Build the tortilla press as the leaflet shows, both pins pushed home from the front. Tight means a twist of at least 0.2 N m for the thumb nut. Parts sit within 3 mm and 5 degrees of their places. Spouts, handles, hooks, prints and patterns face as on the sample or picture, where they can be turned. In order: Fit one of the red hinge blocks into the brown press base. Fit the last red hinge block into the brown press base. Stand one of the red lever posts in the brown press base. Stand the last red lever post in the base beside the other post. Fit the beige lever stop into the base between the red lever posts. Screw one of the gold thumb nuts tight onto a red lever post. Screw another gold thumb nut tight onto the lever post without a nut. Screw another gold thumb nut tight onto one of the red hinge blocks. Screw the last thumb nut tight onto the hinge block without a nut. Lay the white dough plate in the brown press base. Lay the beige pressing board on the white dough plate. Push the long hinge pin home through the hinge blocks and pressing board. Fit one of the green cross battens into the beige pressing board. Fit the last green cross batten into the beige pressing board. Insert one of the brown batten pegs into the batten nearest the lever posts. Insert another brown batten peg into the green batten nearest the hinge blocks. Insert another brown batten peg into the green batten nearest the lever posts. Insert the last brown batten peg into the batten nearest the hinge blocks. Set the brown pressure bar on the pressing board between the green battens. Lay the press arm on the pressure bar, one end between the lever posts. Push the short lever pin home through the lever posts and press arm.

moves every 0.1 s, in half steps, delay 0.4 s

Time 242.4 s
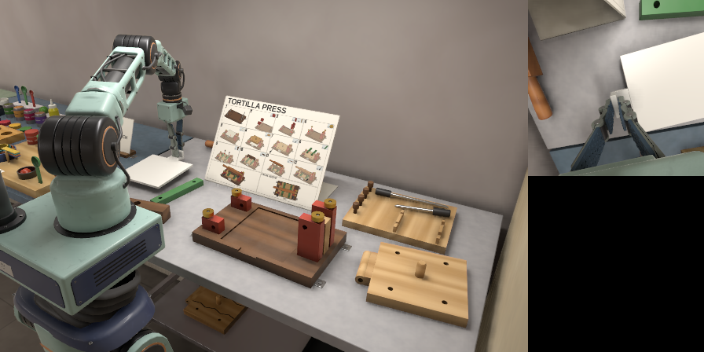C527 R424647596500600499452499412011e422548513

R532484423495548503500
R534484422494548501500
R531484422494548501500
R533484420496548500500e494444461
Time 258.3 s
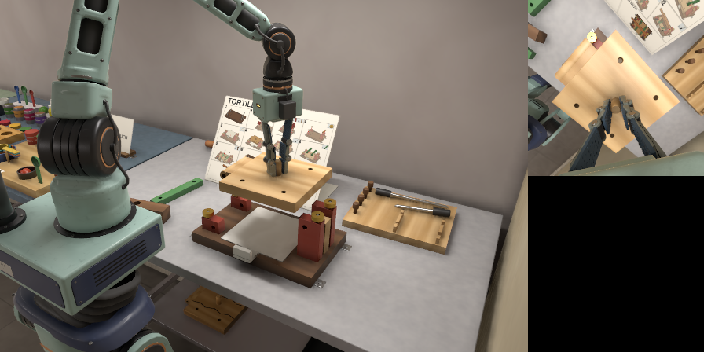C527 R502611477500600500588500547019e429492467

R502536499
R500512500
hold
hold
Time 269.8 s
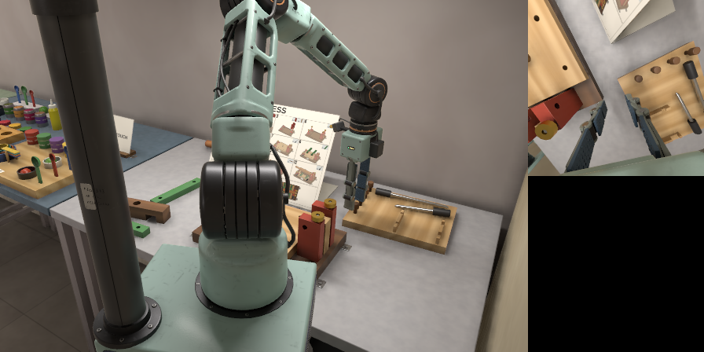C527 R560633490501600501564499577043e496516450

R569504581507484492500
R568504579507484494500
R561504573507486494500
R547502555507488494500
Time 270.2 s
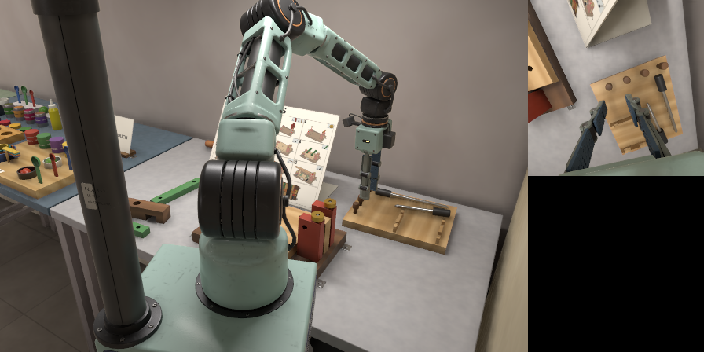C527 R575634507505600503554495584043e507529456

R528502537505492497500
R514500519
hold
hold
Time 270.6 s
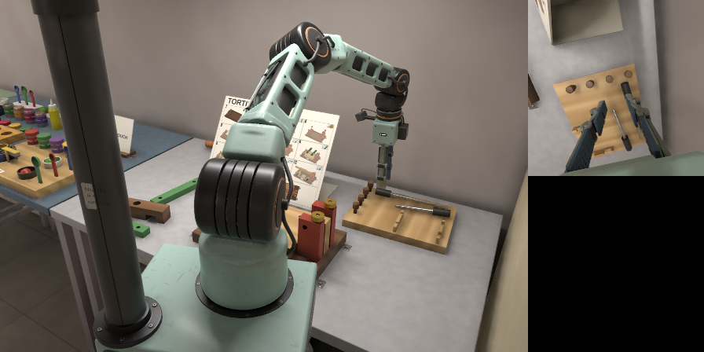C527 R588635522509599507544490589043e519543459

hold
hold
hold
hold
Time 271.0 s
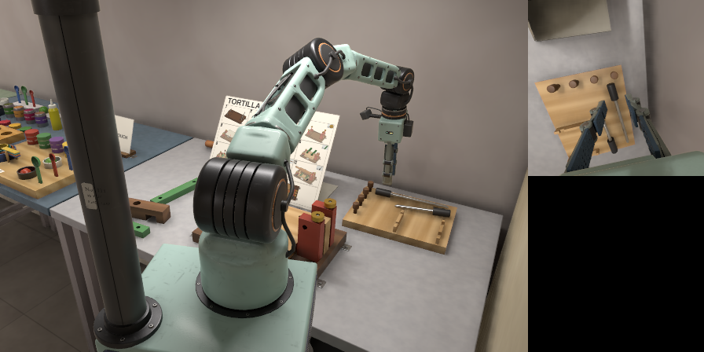C527 R590635524509599508543489590043e522545459

R500516502
R500532502
R500544500
R500548500
R500544500
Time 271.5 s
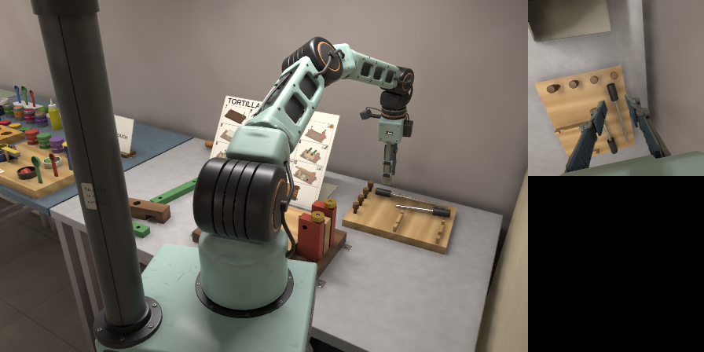C527 R590636524509599509543488590043e522546459

R502536500
R502518500
R500506500
hold
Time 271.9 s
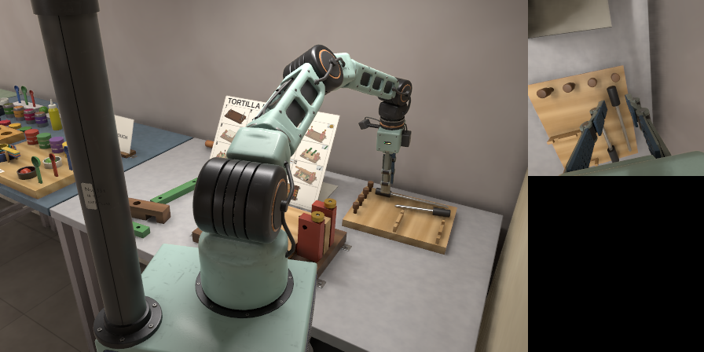C527 R589647525509599508543489590043e523551460

hold
R500500500500500498460
R500500500500500498460
R500500500500500500460
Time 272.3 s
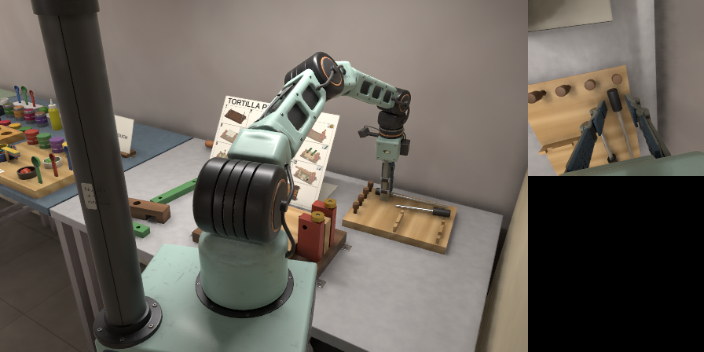C527 R590649525509599508543488590043e523552461

R500500500500500500467
hold
hold
hold
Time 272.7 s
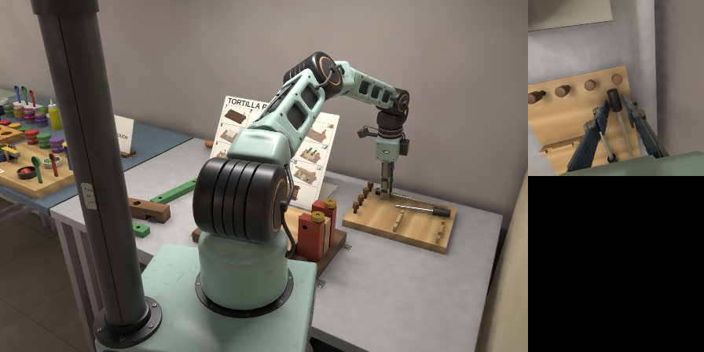C527 R590649525510599508543488590021e523552461

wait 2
R500500500
Re509492494
R500494500
R500478500
R495460497500498500500
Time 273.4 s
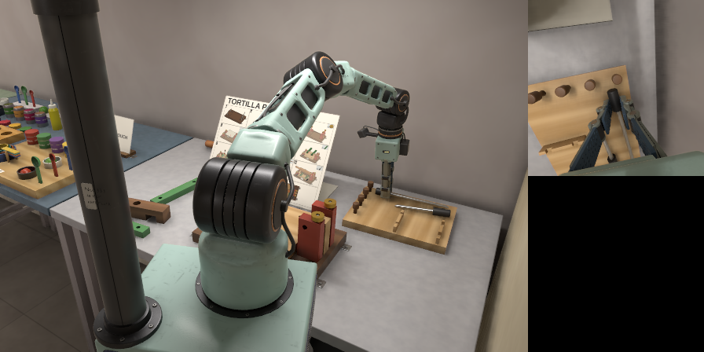C527 R590649525510599508543488590020e523552461

R481438490500494500500
R465432479498490498500
R439446464498484498500
R418468450496478501500
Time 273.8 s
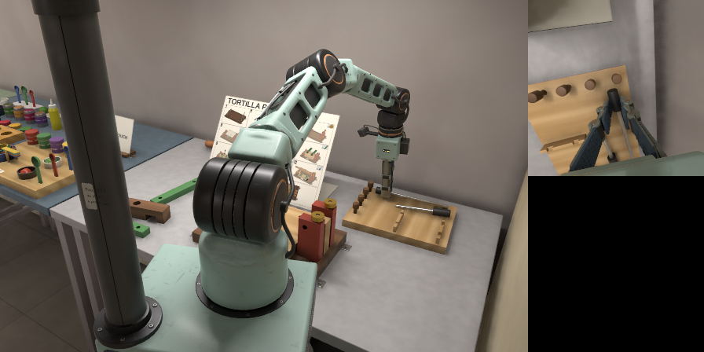C527 R589645524510599509542488590020e523548459

R408482444496474501500
R404488445496472501500
R406492444494474501500
R408492444494474501500
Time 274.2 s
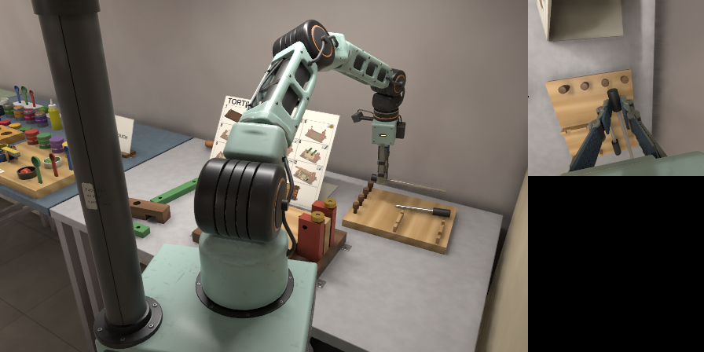C527 R577633517509599509531488594020e511529455

R406492444496474501500
R404490443496474499500
R406490444496474499500
R406492444496474501500
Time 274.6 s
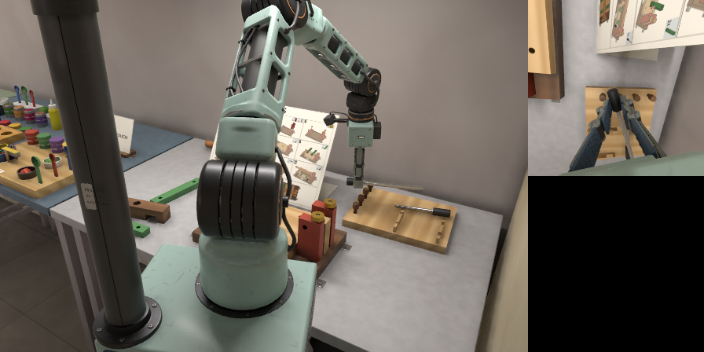C527 R559631506508599509514490599020e499513447

R406492444496474501500
R406492444496474501500
R404492445496472499500
R406492444496472499500
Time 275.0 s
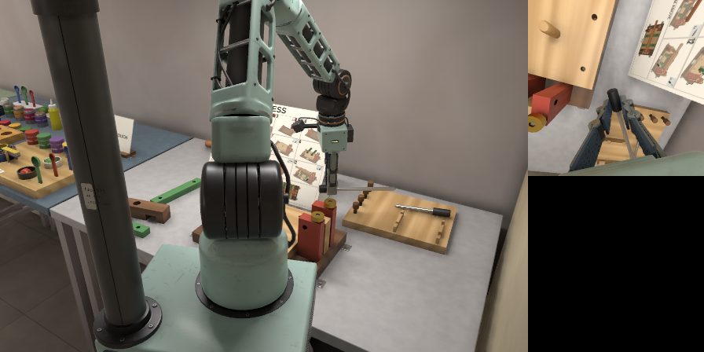C527 R538630494507599509493492599020e490501435

R409490446496474501500
R407490446496474501500
R404492445496474499500
R404492443498474498500
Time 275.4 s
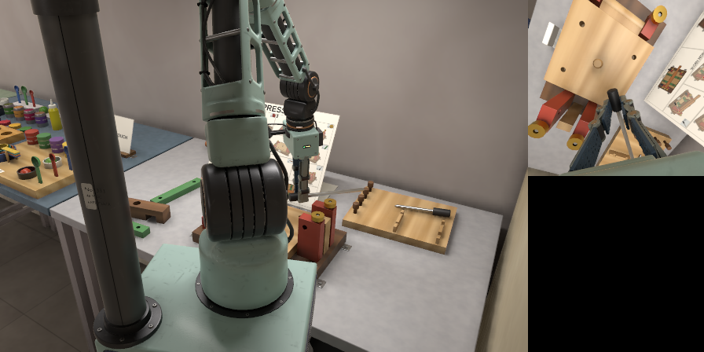C527 R514628480506600508470494595020e482493422

R406490444498474500500
R406490444498474500500
R406492444498474498500
R406492444496474499500
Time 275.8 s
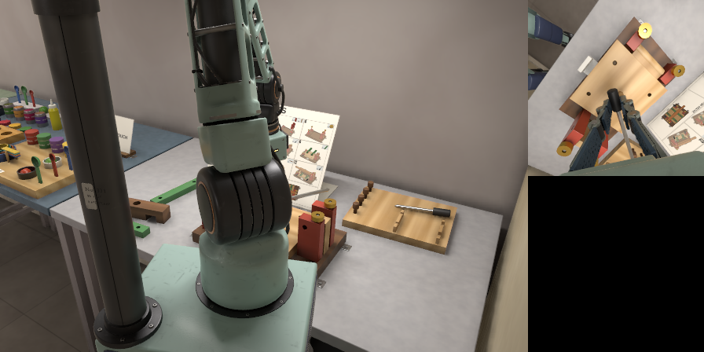C527 R493626468505600507451496587020e478487409

R406492444496474501500
R408494444498474500500
R409504446498474500500
R413520449498476498500
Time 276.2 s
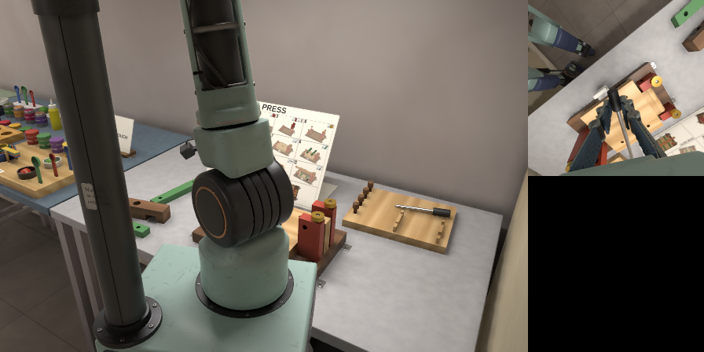C527 R475624457506600507437498577020e477484398

R425542457498480500500
R437560464498484500500
R458574474498488500500
R474578485498492502500
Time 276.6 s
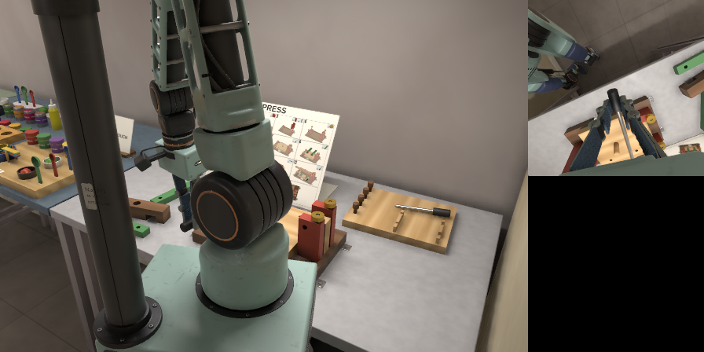C527 R453625444506600507421500562020e473484394

R489562494
R498540498500500502500
R502518500
R502504500
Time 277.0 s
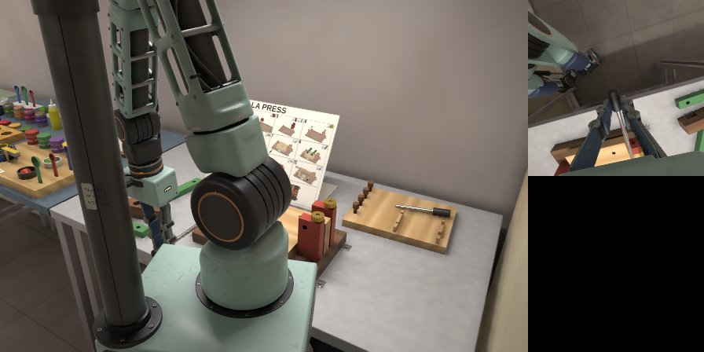C527 R443638438506600506416501554020e457491402

hold
hold
hold
hold
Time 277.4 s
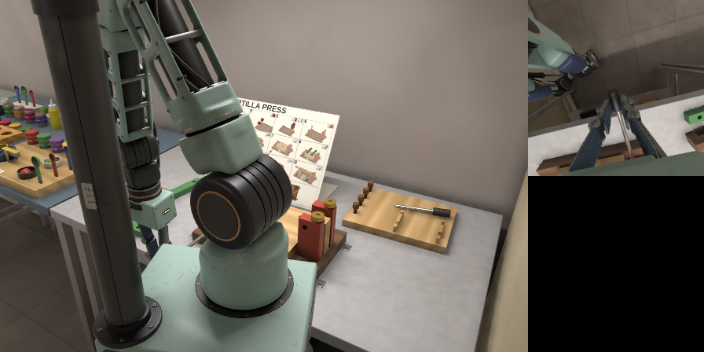C527 R443646438504600506415500553020e454494406

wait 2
R503500505
R506500511
R507500515502500498500
R509498514
R512498516
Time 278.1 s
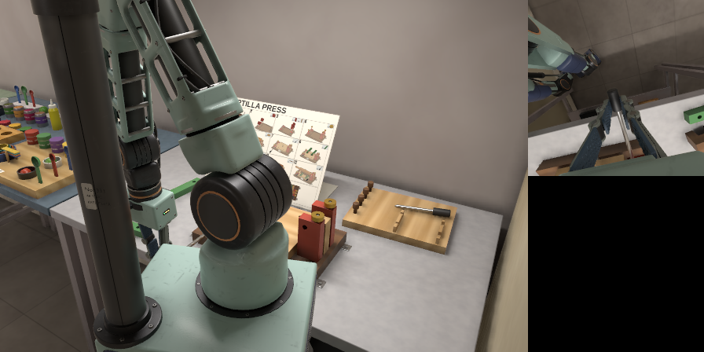C527 R443646438504600506415500553020e454494406

R514500519
R515500523
R516500525
R512500520
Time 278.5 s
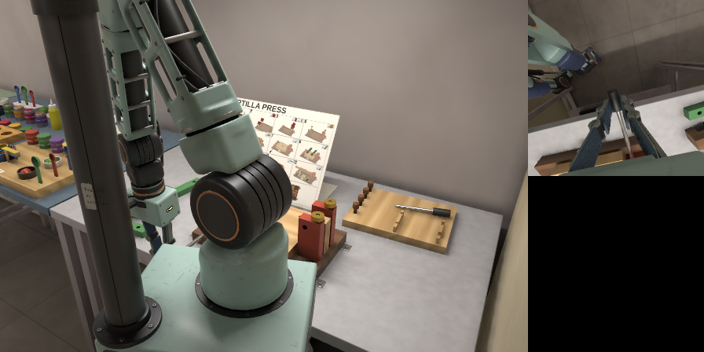C527 R445646442505600507415501553020e454494408

R506500511502500500500
hold
hold
R510500516
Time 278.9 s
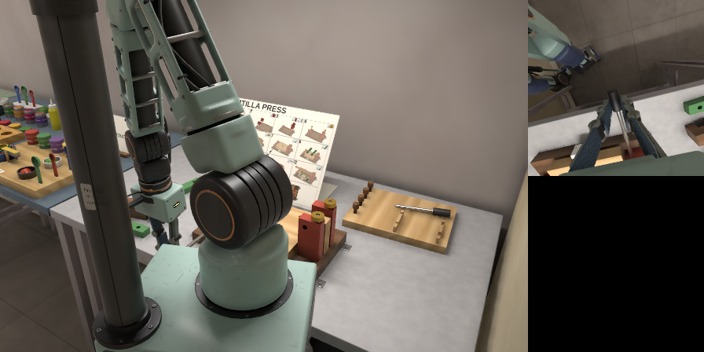C527 R447646445505600506415501553020e456494410

R516500527
R520500537
R523500538
R525500540
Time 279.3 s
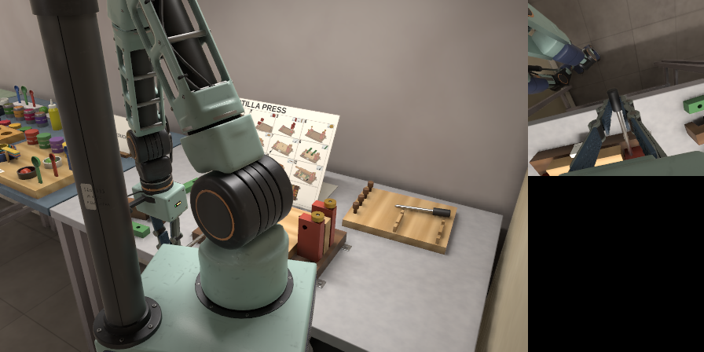C527 R448646446505600507415501553020e456494411

R525500540
R523500540
R523500540
R523500542
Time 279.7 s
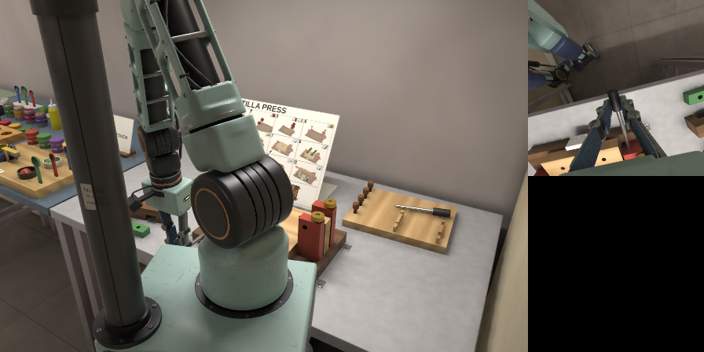C527 R452646452505600506415501553020e459495415

R525500540
R525498540
R523498540
R523500538
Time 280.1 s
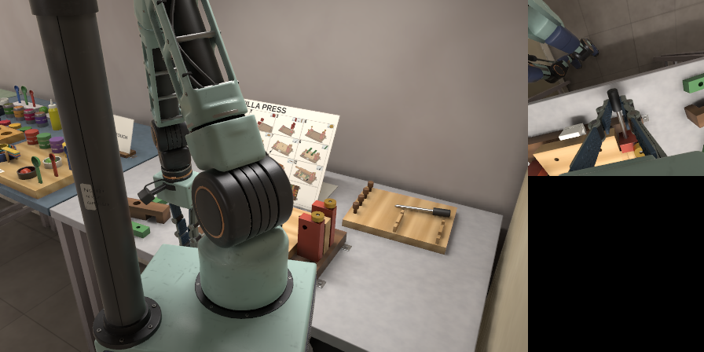C527 R456646459505600506415501553020e462496420

R520500535
R513498524
hold
hold
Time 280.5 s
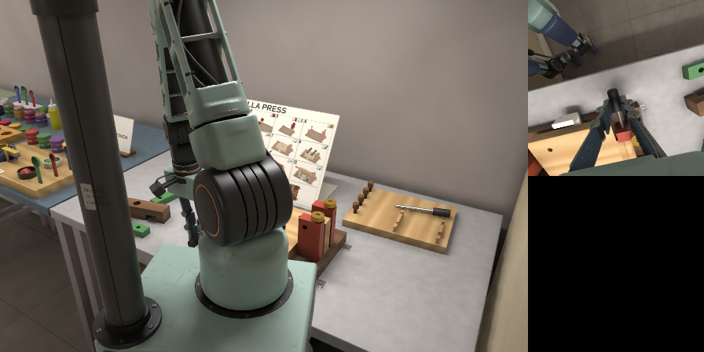C527 R461646467505600506415501553020e465497423

hold
R500500500500500500500
hold
hold
hold
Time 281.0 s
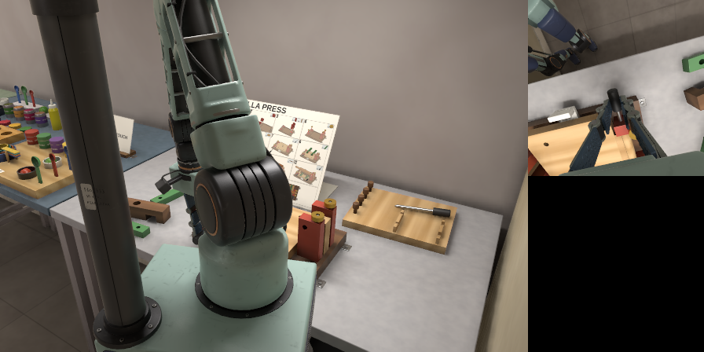C527 R461646468505600506415501553020e466498425

R500500500500500500511
hold
hold
hold
hold
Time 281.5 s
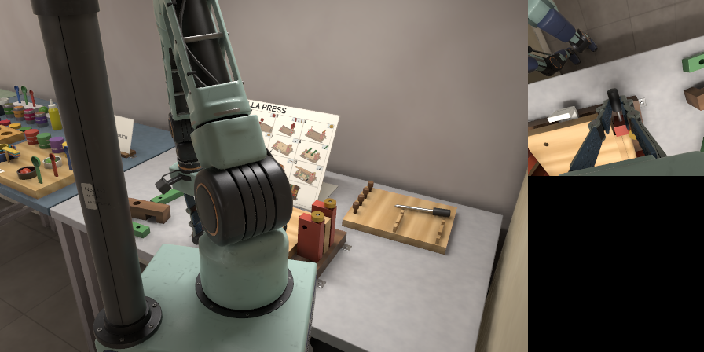C527 R461646468505600506415501553021e466498425

hold
R494502489
R485504479502500500500
R478506466
R475506458498500500500
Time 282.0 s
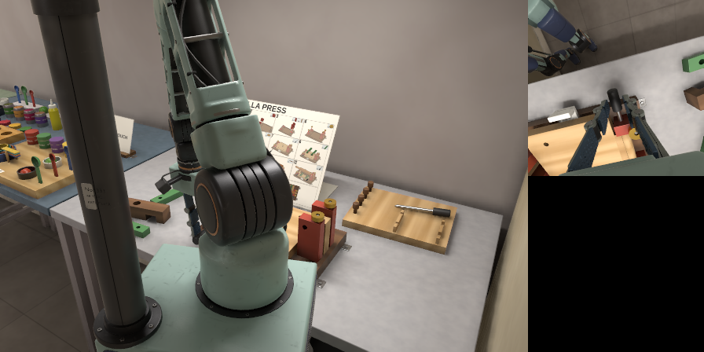C527 R461646468505600506415501553031e466498425

R480506465491500506500
R486504481486502509500
R494502493489502506500
hold
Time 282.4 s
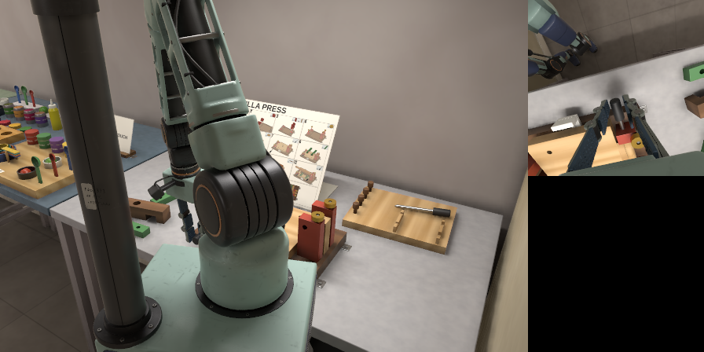C527 R456647460504600506415501553031e462497422

hold
hold
hold
hold
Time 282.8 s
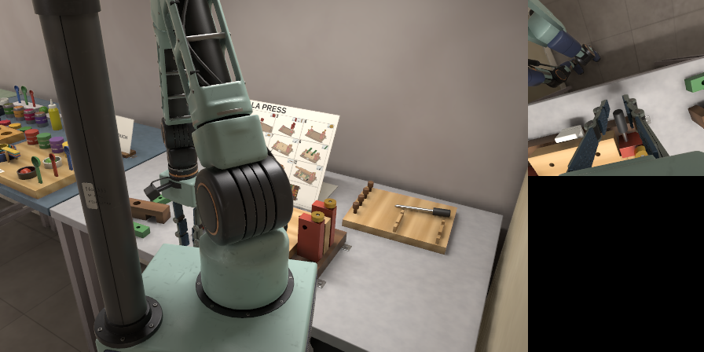C527 R455647459501600500416501554031e466497424

R500500500500500500469
hold
hold
hold
hold
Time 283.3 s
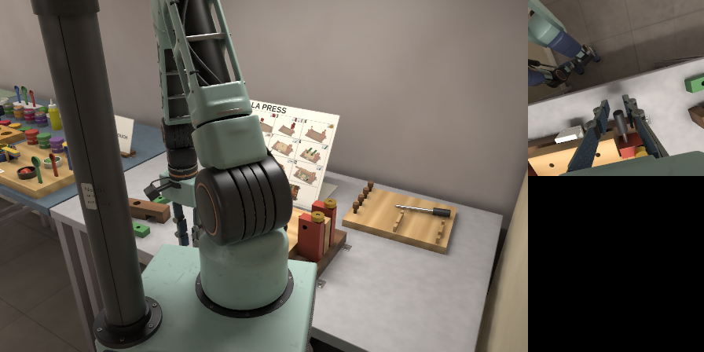C527 R455647459501600500416501554031e466497424

hold
hold
hold
R503500505
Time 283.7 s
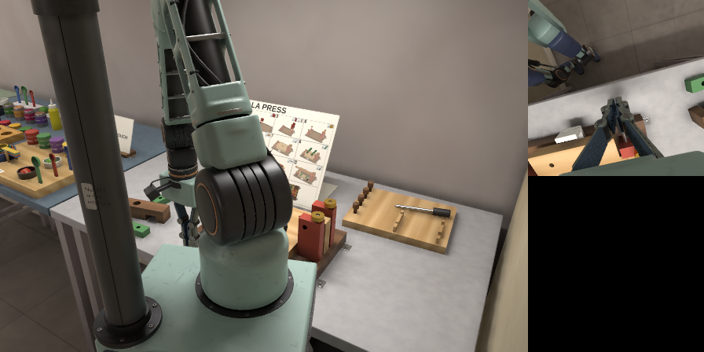C527 R455647459501600500416501553000e466497424

R508500510
R509500512
R512498518
R513498522
R513498524
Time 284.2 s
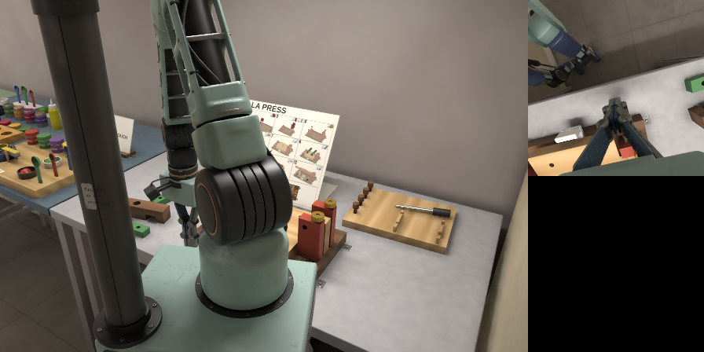C527 R456647459501600500415501553000e467498425

R513498522
R515498521502500500500
R515498521
R515498523
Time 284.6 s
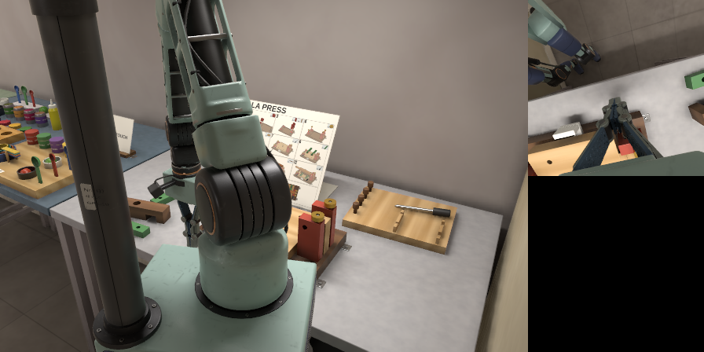C527 R457647462500600499415501553000e468498427

R515498521
R512498520
R512498520
hold
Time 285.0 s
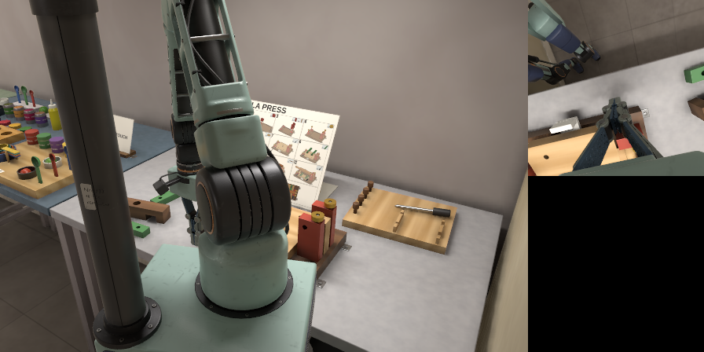C527 R459647465500600499415501553000e470499428

R512498520
hold
R512498518504502499540
R506498511504502499540
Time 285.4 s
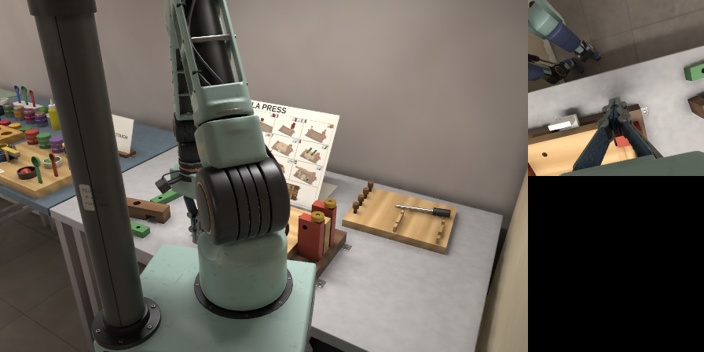C527 R459647465500600498415501553000e470499429

R502498500504502499540
R496500491504500499540
R488500484502500500530
R489500488
hold
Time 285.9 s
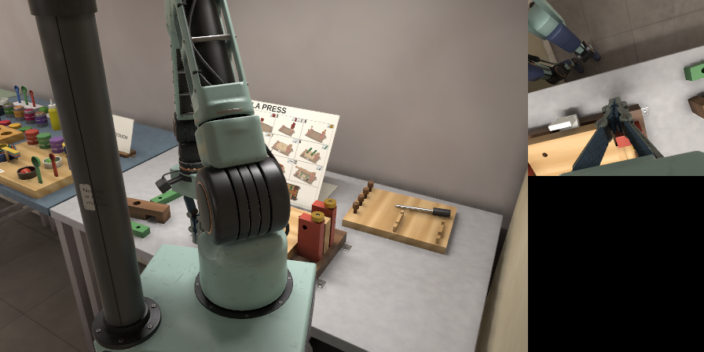C527 R460647465500600499415501553019e470499428

R502500500
hold
hold
hold
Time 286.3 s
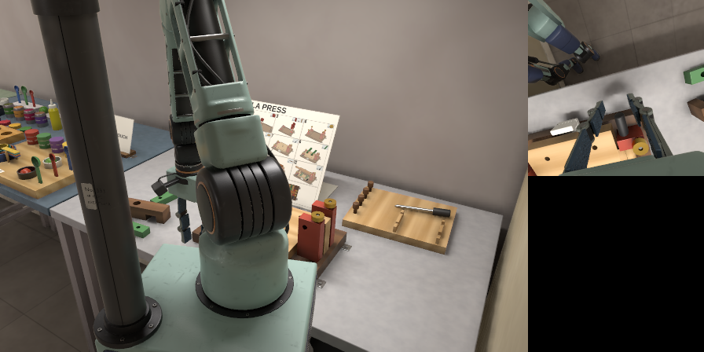C527 R458647463500600500415500553051e468498427

R500484500
R498464500
R497444507
R494430518
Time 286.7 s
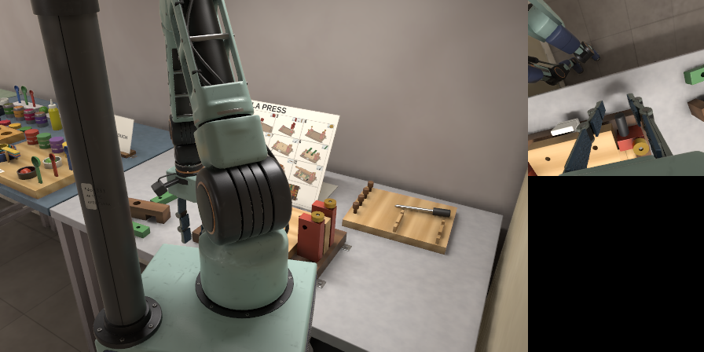C527 R458647463500600499415500553051e469498427

R486432542500502500500
R481448563500504500500
R473476584500504500500
R469500595500506500500
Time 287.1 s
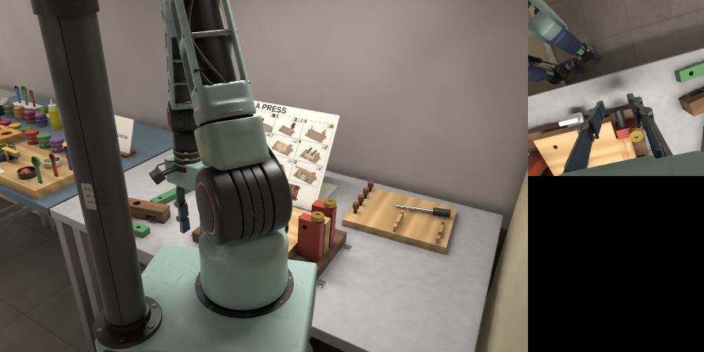C527 R457634466500600500415500553051e471492418

R469514595500506498500
R468518597500506500500
R468522597
R470522597502504502500
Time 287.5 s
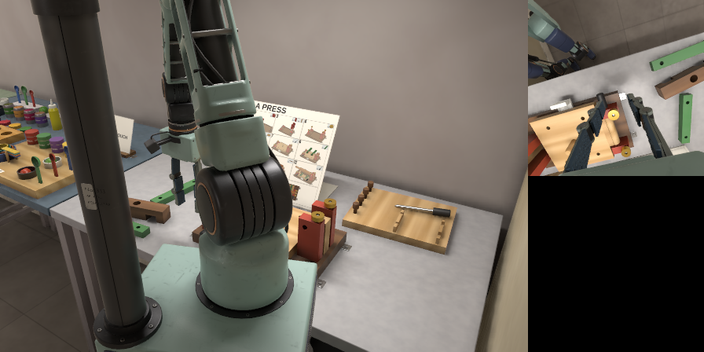C527 R452629481500600500417500556051e469496423

R468522597502506500500
R466522599502506500500
R468522597502504502500
R470520597502504502500
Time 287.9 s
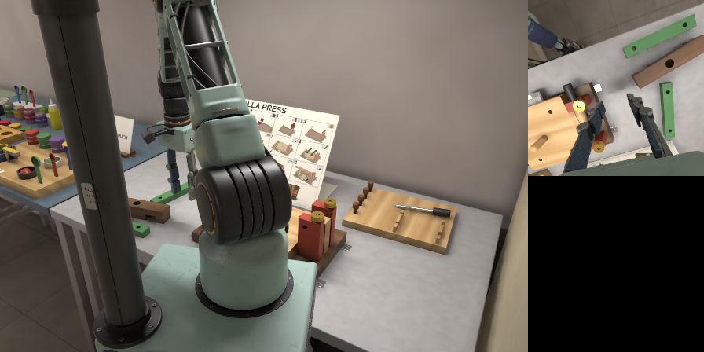C527 R445634503500600499419501559051e464508438

R471518592502506502500
R473518584
R479514562502504502500
R486508542
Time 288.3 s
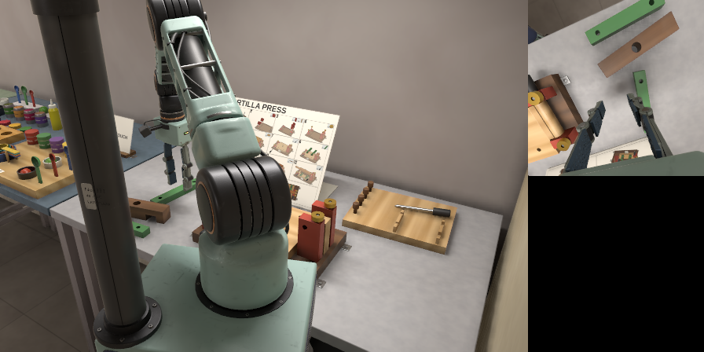C527 R438638524501600498422502562051e459527451

R494502522
hold
R498498500502500500500
hold
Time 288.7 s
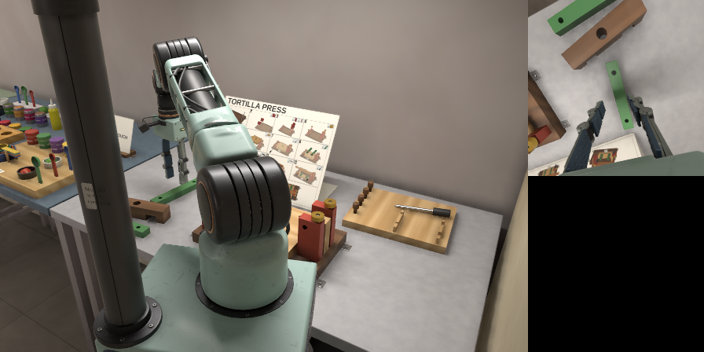C527 R433641538500600498424501565051e458545459

hold
hold
hold
hold
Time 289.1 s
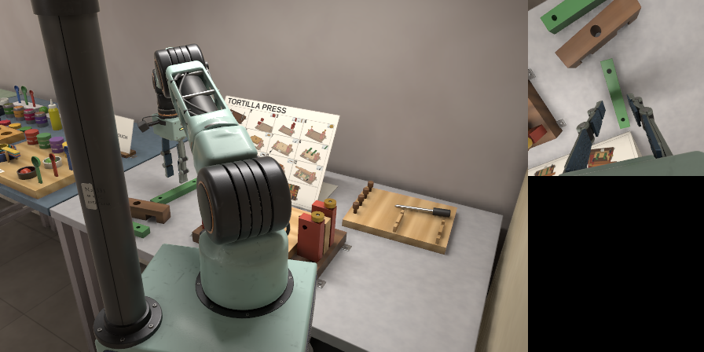C527 R433641539501600499424501565051e458546459

R500516502
R501534504
R500546502
R500548500
R500544500
R500536502
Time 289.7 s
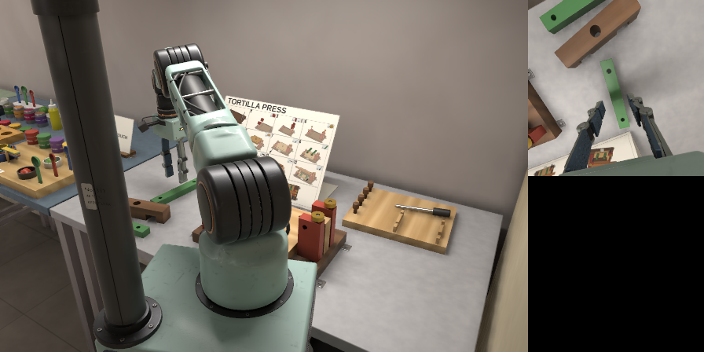C527 R433645539501600499424501565051e458548460

R500518502
R500506500
hold
hold
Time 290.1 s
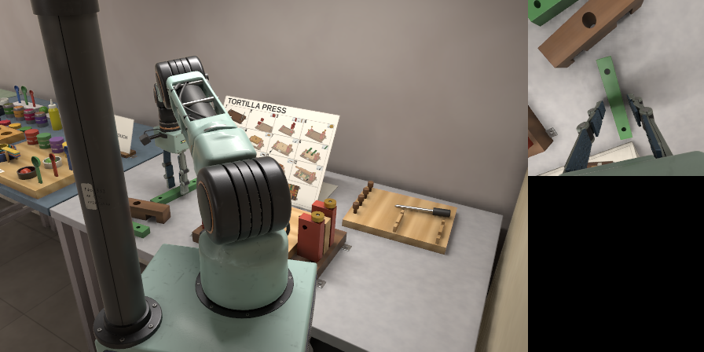C527 R433654539501600499424501565051e458554461

R500500500500500500460
R500500500500500500460
R500500500500500500460
R500500498500500500460
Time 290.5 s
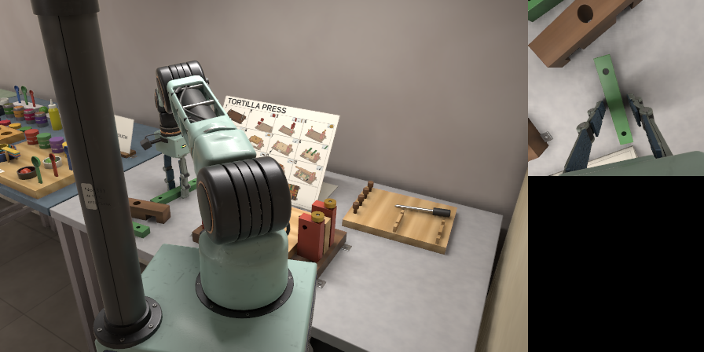C527 R433655539501600499424501565051e458555461

R500500498500500500470
hold
hold
hold
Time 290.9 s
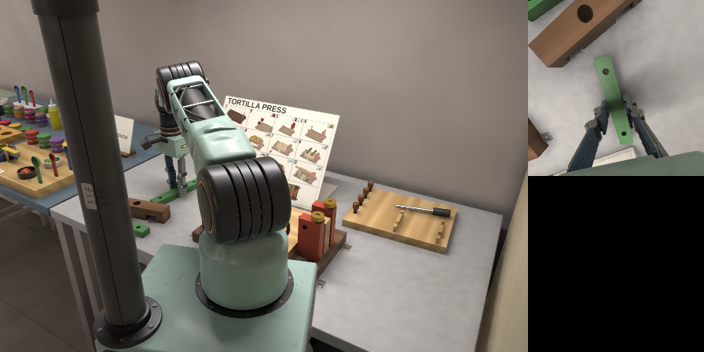C527 R433655539501600499424501565028e458554461

R500484500
R505468497
R529456484500498500500
R557452469500496500500
R573450458500496500500
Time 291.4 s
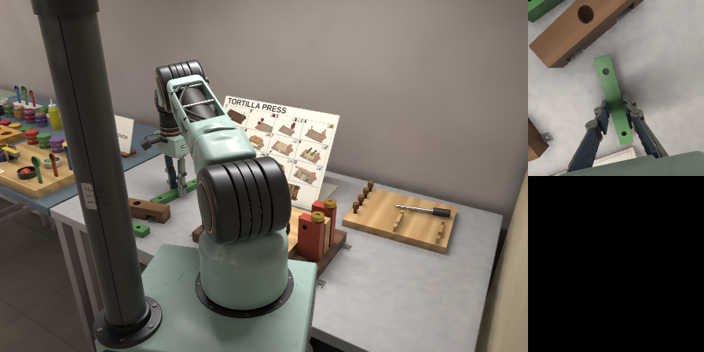C527 R433654539500600499424501565028e457553461

R578452453
R583456447498496498500
R582460445498494498500
R582464444
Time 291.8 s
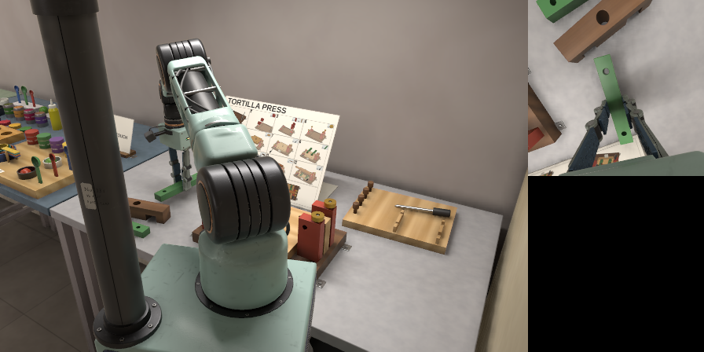C527 R444644533500600500422500563028e462535456

R580466442498496498500
R579470438498494498500
R580474436
R579480432498496500500
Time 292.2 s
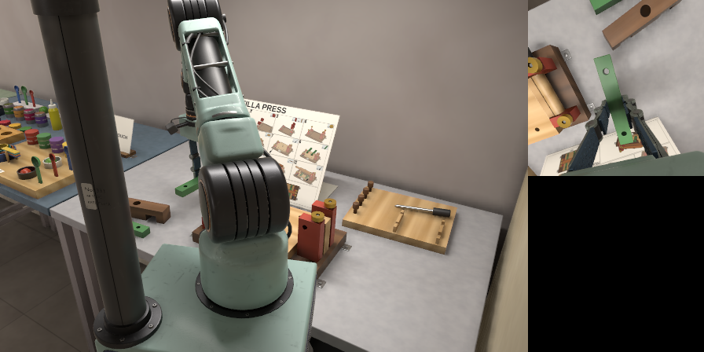C527 R462635521500600500421500561028e471517448

R577484430
R575486429500496500500
R574490425500496498500
R571494423498496498500
